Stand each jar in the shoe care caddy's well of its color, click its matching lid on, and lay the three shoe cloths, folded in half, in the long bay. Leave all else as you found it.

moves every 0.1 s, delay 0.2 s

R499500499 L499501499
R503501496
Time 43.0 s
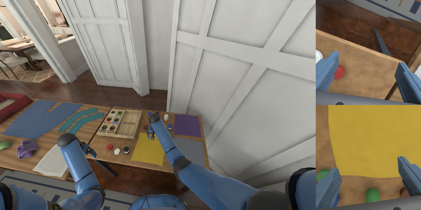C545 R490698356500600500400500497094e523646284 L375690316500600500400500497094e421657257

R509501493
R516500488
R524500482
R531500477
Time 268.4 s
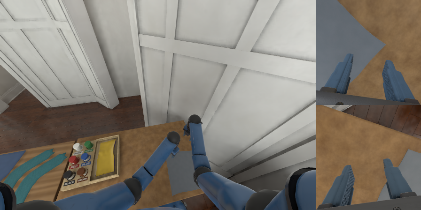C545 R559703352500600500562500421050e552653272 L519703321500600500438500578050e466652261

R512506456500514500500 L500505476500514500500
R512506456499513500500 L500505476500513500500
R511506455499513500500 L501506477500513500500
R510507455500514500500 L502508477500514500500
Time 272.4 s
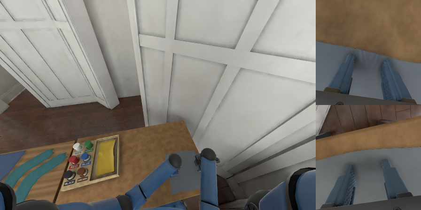C545 R570719305500600500516500401044e546659225 L520721297499600500484500599045e457658246

hold
R501502500 L500503498500501499497
L500504498
R500502499500500500494 L499504498500500500495
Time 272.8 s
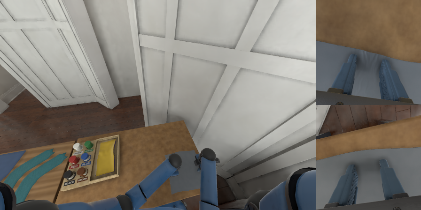C545 R570720305500600500516500401038e546659225 L520721298499600500484500599039e457658246

hold
R500502499500500501494 L499503498500500500494
R500502499
R500502499500500500494 L499504499500500500494
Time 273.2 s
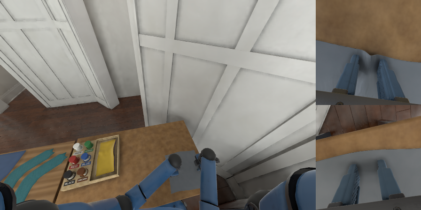C545 R570720305500600500516500401032e546659225 L520721298500600500484500599032e457658246

hold
R500502499500500500494 L500504498500500500493
R501503499
R501503499500500500497
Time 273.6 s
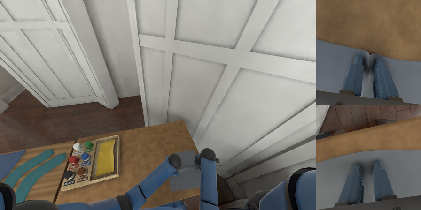C545 R570721305500600500516500401020e546659226 L520721298500600500484500599021e457658246

L499504499
R500503500500500500488 L499504499499500500493
L499504499499500501493
L500504498500500501495
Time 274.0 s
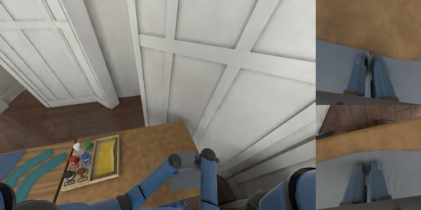C545 R570721305500600500516500401012e546659226 L520721298500600501484499599015e457658246

R500503499
hold
hold
hold
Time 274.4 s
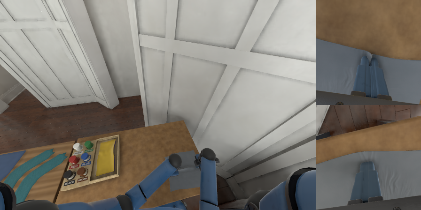C545 R570721305500600500516500401000e546659226 L520721298500600500484500599002e457658246

hold
R500498499
R500493499500500500540
R501494499500500500540
R501498499500500500540
R500500499500500501540
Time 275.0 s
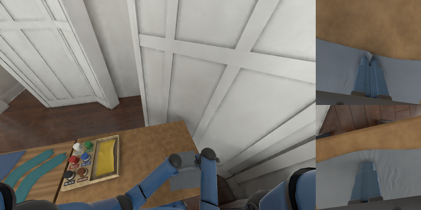C545 R570719305500600500516500401000e546659225 L520721297499600500484500599002e457658246

R500501500500500500533
hold
hold
hold
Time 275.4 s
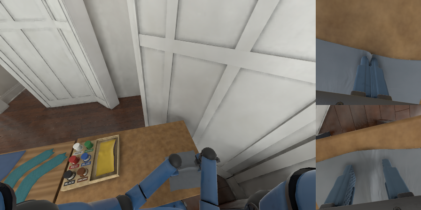C545 R570718305500600500516500401046e546659226 L520721298499600500484500599002e457658246

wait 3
R500503498
R500504498
R500504499
R501504500
R501504499
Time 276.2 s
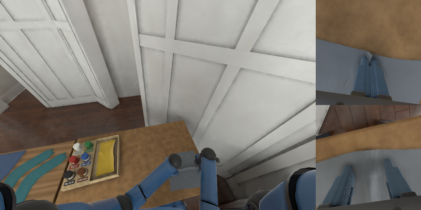C545 R570719305500600500516500401051e546659225 L520721298499600500484500599002e457658246

R500504499
R500504499
hold
hold
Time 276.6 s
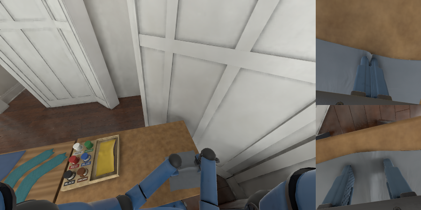C545 R570720305500600500516500401051e546659225 L520721298499600500484500599002e457658246

hold
R500503499
R500503499500500501496
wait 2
R500504499
hold
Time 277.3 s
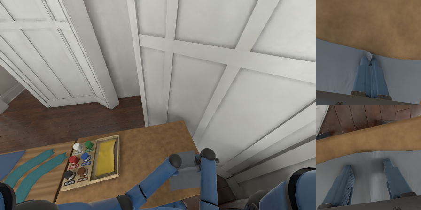C545 R570721305500600500516500401051e546659226 L520721298500600501484499599002e457658246

R500503499500500500497
R500503499500500500495
hold
hold
